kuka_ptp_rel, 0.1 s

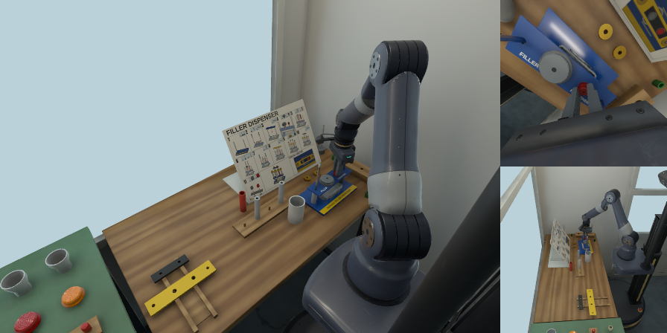R joints 41 41 92 0 46 -101, 393 -290 101, 1 0 -100, 86 -51 1, 16. Torso joints 526. Base. Camera -45 483 778, 62 -49 -62, -64 -77 -3

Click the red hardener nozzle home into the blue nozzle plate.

PTP_REL {A1 0.01, A2 -0.03, A3 0.06, A4 -0.06, A5 0.00, A6 0.03}
GRIP(31.9)
